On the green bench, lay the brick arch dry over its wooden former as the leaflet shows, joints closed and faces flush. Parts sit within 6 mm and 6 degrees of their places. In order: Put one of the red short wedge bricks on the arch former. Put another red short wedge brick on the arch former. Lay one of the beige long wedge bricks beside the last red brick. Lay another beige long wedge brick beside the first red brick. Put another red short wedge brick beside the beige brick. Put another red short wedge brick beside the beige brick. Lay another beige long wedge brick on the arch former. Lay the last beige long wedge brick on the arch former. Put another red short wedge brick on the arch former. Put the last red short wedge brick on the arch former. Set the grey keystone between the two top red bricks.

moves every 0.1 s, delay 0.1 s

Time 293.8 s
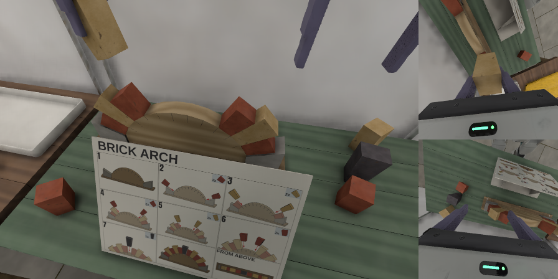C549 R555540324500600504401499514096e605484267 L442541365501600500453501412057e427501296 E500549

R544521523504512499500e519514494 L513531505499483497500
R544521524505512500500e518515495 L513542506498485497500
R544522523505513500500e518517495 L513546507498489498500
R544523521505513500500e519523498 L512548506499493498500
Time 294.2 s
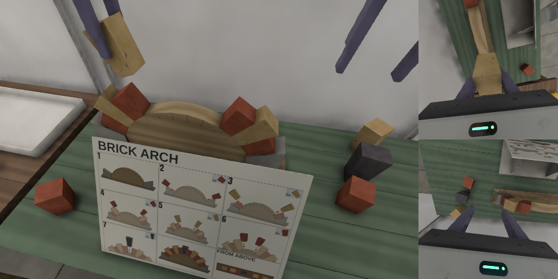C549 R574549334501599510405498532080e613491264 L448559368504600499474500404057e424510299 E500549

R544525519504513499500e517523499 L510546505500495498500
R542529518504515498500e515523500 L508537503500497499500
R540532518505516496500e512522502 L506526501
R539534518505516495500e509520503 L504512499
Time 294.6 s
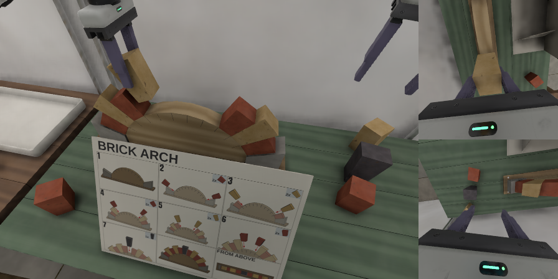C549 R593562343507599515415498552080e620502264 L452577369506600499479500402057e421518300 E500549

R537536517505517495500e507521505
R535537517505517495500e504519507
R535538517504516496500
R534539516504514496500 L500497500
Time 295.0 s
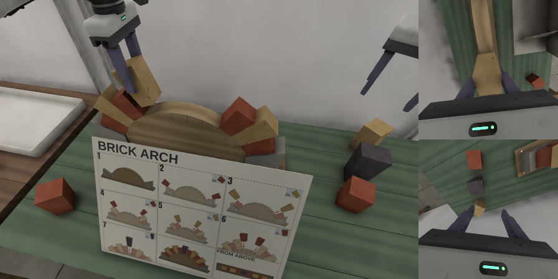C549 R608579351517597518430499572080e621510268 L452578369506600499479500402057e421519300 E500549

R533539516504514495500e499520511
R532540515503513496500
R530540514502511496500
R525533512502509497500
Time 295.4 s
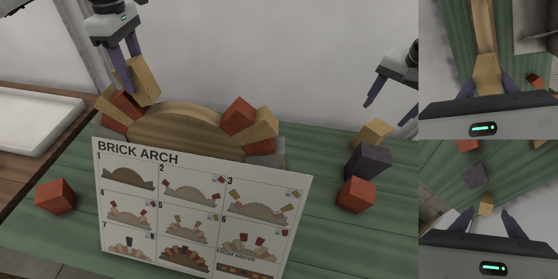C549 R623597357527595517446500584080e620518274 L452578369506600499478500402057e421519300 E500549

R517525509502506498500
R509513504502503499500
R503504501501501499500
hold
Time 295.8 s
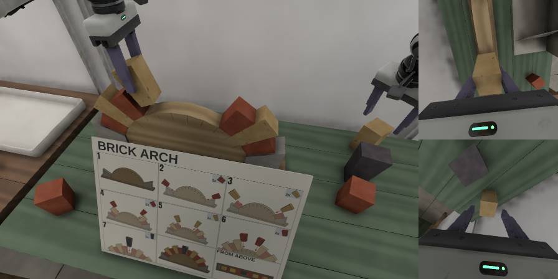C549 R628604360530594517451500587080e618521276 L452578369506600499478500402057e421519300 E500549

hold
R503509501 L499505500
R506520503 L497512500
R508527505 L497515500
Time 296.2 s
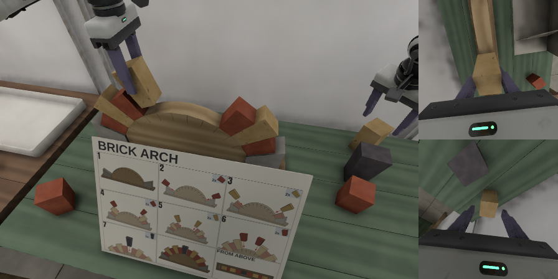C549 R629608361530594517451500587080e618523278 L451581370506600499479500402057e420520301 E500549

R508529506 L499513500
R509530505 L500508499
R510529504 L500504499
R508524504 L500501499
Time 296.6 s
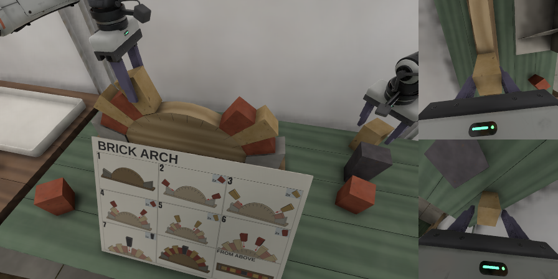C549 R633621363530594517451500587080e615531281 L451586369506600499478500402057e419523301 E500549

R505517503500500500460 L500503499500500500523
R503510502500500500460 L500501500
R502505501501500500460 L500500500
hold
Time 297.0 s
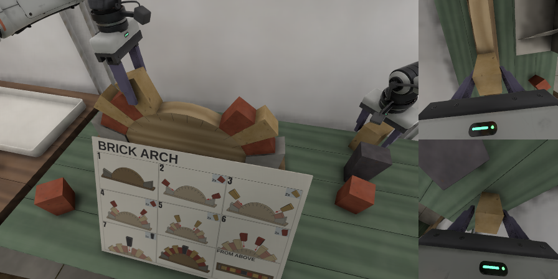C549 R634627364530594517451500587059e613534283 L451586370506600499479500402080e419523301 E500549

R500500500500500500460
R500500500500500500490 L500500499
R500499500500500500490 L500499499
R499493500500500500490 L500496500
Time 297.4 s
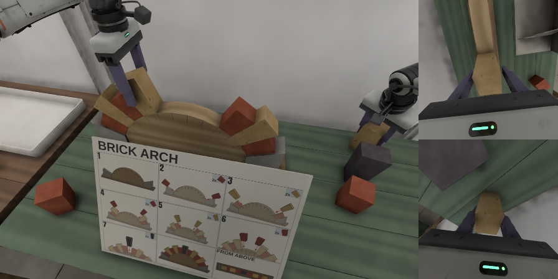C549 R634627364530594517451500587057e613534283 L451586369506600499478500402080e419523301 E500549

R496484500500501501500 L500491500
R486468500499503502500 L498479499
R475457500499505502500 L494467499500499500500
R466451500499506503500e496474502 L489457498501498501500
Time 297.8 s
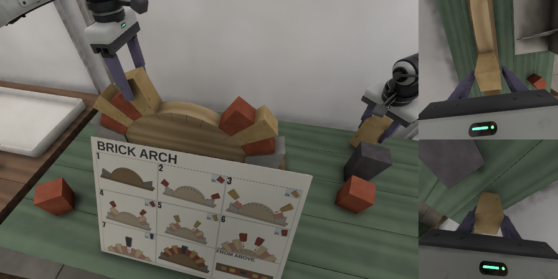C549 R629616364528595514455500589057e613529282 L450577369506600499479500402080e420519300 E500549

R462453499498507504500e492475504 L484453495501497501500
R459456499498508504500e489478506 L474457488500494502500
R457459499498508504500e487482508 L465467480500492503500
R455459499499508504500e485480509 L462480470500491503500
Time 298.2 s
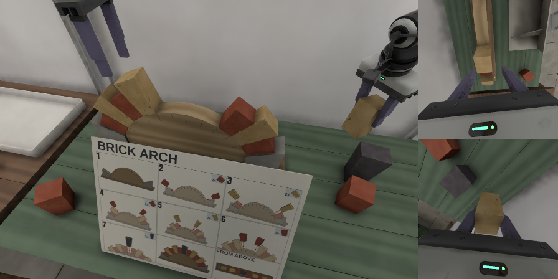C549 R612598363524597508465501594057e609520285 L440559365503600500487501401080e413510296 E500549

R455461498499509504500 L462493462500490503500
R454462498498509504500 L465504457500489504500
R454464498498509504500 L469512456500489505500
R452467497498509504500 L472522459499490505500
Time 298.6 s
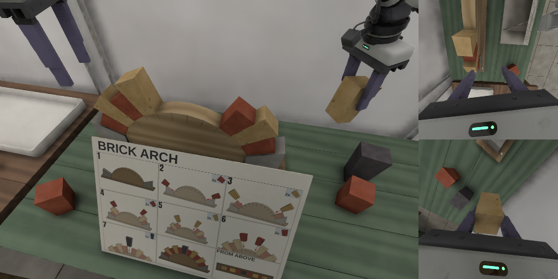C549 R592583362519598503478502598057e601512289 L425560347497600502503502400080e391510282 E500549

R451469496498510504500 L473529462499490505500
R449471496499511505500 L474536465498489505500e473511474
R449473495500512506500 L476539468498489504500e478514478
R448475494500511507500 L478541470498489504500e480517479
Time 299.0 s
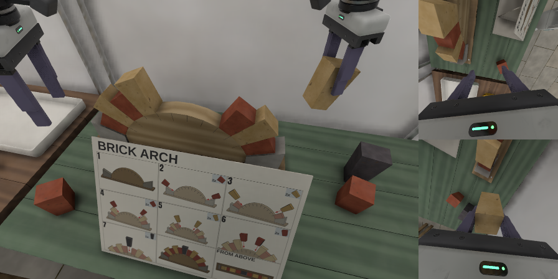C549 R570571361512599498495503600057e591507292 L414574332489599499519501402080e378516271 E500549

R448475495501510507500 L479543471498489503500e482517479
R446478496501510507500 L480543473498489502500
R445481496501509506500 L481543474499490502500
R445487496502507505500 L482545476499493502500
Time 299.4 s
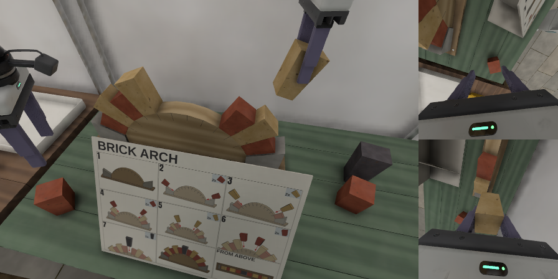C549 R547563359502600498509502600057e582504295 L405593320486599495535500406080e371523262 E500549

R444493496502506505500e477494503 L485545480499495502500
R445502495502506505500e478497504 L489538486499497501500
R447510495501505504500e477502505 L493527493
R452521495501504503500e478508507 L497514497
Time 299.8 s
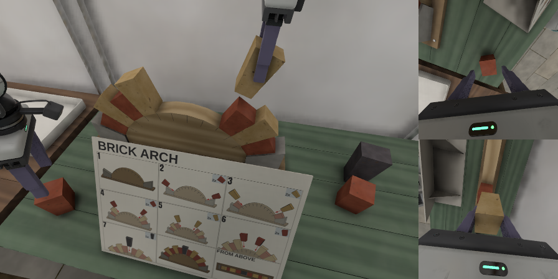C549 R523564357495600501518500598057e572503297 L400610314484599493539500408080e369529258 E500549

R459527497501503502500e480512507
R472528498500502502500e487513506
R485522500e493510504
R495511500 L501500500
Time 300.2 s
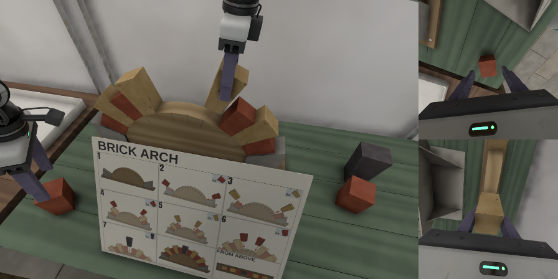C549 R510576356493600501522500598057e565508300 L399611314484599493539500408080e369529258 E500549

R499502500
hold
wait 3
R500496499
hold
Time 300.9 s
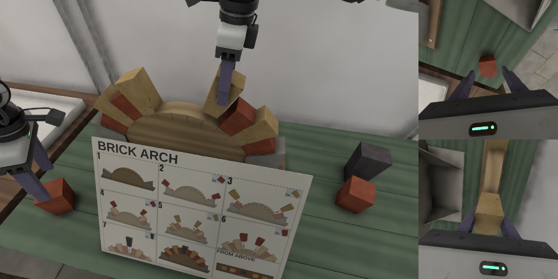C549 R509577356493600501521500598057e565509300 L400611314484599493539500408080e369529258 E500549

hold
hold
R502505500 L497512499500499500500
R504513500 L494526498
R504517500500500499500 L493535498
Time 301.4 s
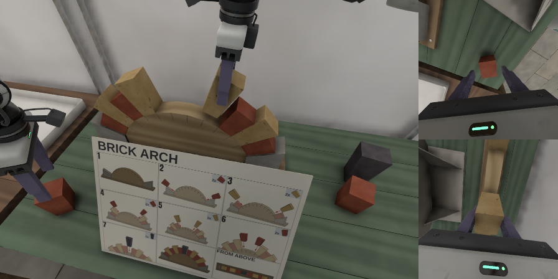C549 R510579356493600501521500598057e566510300 L399615314484598493540500408080e369531258 E500549

R502514500 L494536498
R500509499 L495531497501500500500
R500504499 L496524498501500500460
R500501500 L498514499501500500460
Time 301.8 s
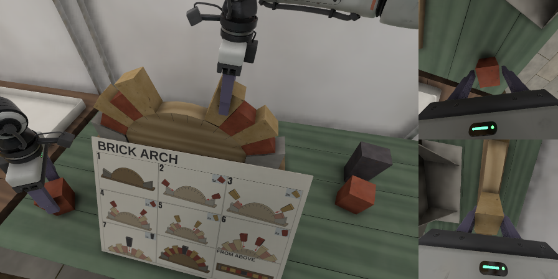C549 R511586356494600501521500598057e566513301 L396629313484598493540500408080e369534259 E500549

R501502500500501500523 L499506500500500500460
R500500499 L499501500500500500460
R500499499500500499500 L500500500500500500460
L500500500500500500490
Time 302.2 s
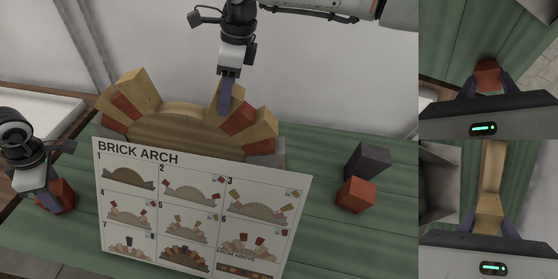C549 R510586357494600502522500598057e566513301 L396632313484598493540500408057e369535260 E500549

L500499500500500500490
L500494500500500500490
R500499500 L501485501e498493498
R500497500 L505469505501502500500e499488496
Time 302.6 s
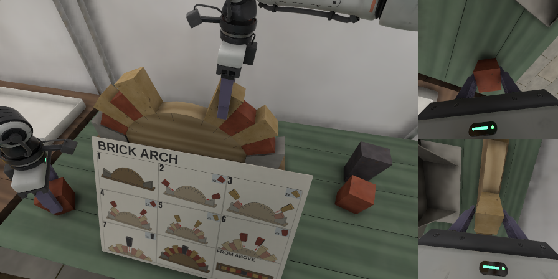C549 R510586356494600502522500598080e566512301 L396631313484598493540500408057e369534259 E500549

R502492499 L509455508501503499500
R504481498500499500500 L513449510500504499500
R508470497500498500500 L517449512500505498500
R516462495500495500500 L520450514501507498500
